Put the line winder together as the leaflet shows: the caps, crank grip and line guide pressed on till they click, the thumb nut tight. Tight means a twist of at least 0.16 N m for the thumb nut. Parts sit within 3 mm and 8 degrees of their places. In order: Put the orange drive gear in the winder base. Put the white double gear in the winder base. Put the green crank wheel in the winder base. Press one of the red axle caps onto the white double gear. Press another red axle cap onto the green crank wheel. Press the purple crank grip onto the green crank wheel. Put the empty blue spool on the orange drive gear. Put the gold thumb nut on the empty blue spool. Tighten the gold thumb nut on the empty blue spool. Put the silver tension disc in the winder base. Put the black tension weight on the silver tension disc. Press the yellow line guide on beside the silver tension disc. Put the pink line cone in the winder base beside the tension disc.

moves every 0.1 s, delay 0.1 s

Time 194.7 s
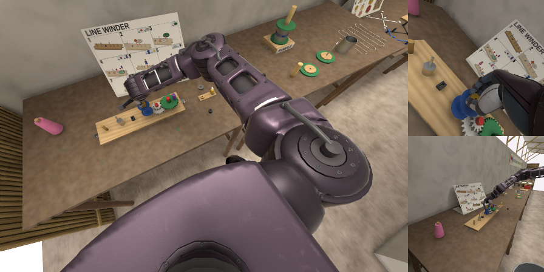C566 R430635352499600500439499580000t524542597i520548603m503555604r491536547l482535543e507563332 E470566

Rt491505499i498489496m502486494
Rt491505500
R505499497t492506498i499487495m500483493
Ri499486494
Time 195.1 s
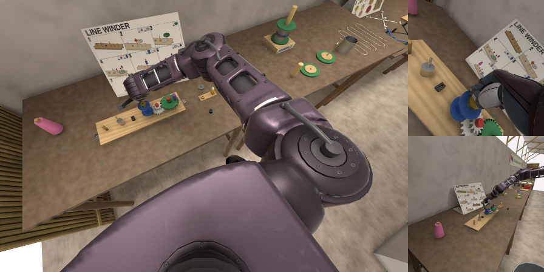C566 R430635352499600500440500580000t525551593i518547603m506553604r491536547l482535543e508562331 E470566

R502498499500500500500t492507496i499485494m499482492
R502499499t492508496
Ri498487494
Rt491510493m504485492
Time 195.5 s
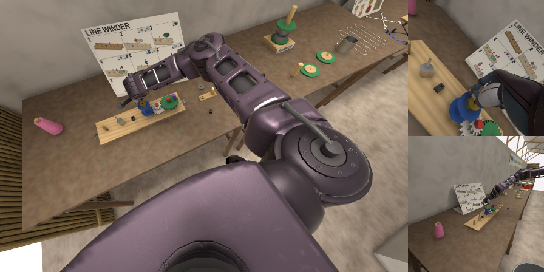C566 R430634352499600500440499580000t528549595i521545603m500549604r491536547l482535543e507562331 E470566

Ri495488494
R503500495t493506495m502485492r500500499
R501498497500500500500t494499501i501492497m498490496r500501498l500501499
R503497496t493492504i503498499m499496499
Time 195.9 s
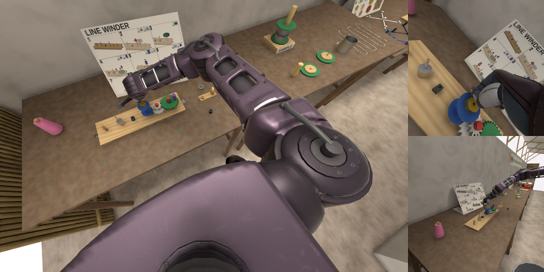C566 R429635352499600500440499580000t523551594i514544603m506546602r491536547l482535543e507562330 E470566

Rt492485507i504502501m499500501r500501498l500501499
Rt492481508i503504502m499501501r500500499
Rr500499502l501499502
Ri501502501m500498499r500499503l501498503
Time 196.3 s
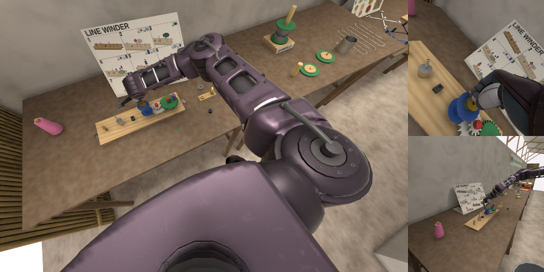C566 R429634353499600500440499580000t524545597i517547604m505550605r491537545l481536541e506562331 E470566

Rr500499504l501498503
Rr500499503l500499502
R501499499500500500500l500499502
Rt494491504
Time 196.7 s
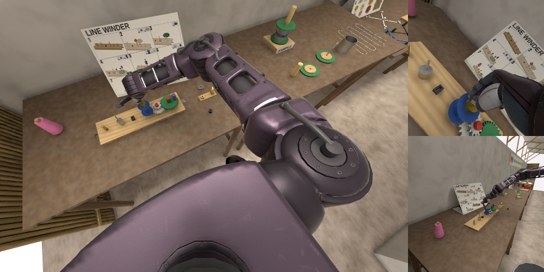C566 R429634353498600500440499580000t520540599i518550605m505550605r492535549l482534544e506562332 E470566

Rt494492503i500499499r500500501
Rt495494503
Rt495494503i501499500
Ri500499500
R504503497t494489503i500503500m500504500r500500501l501500501
R505505495500500499500t494482504i501509500m500510501r500499503l501499503
